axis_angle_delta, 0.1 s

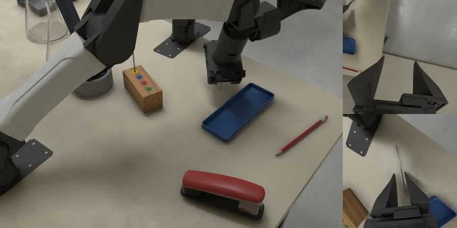R 212 218 30, -30 24 -92, 74 67 -7, 24. L 304 390 128, 1 3 -100, 0 100 3, 75. Camera 556 -427 555, -43 58 -70, 81 59 0

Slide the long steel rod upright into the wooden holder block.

right position: -0.5 0.5 -1.5; rotation: 0.44 0.49 0.75 1.2
left position: 0.0 0.0 0.0
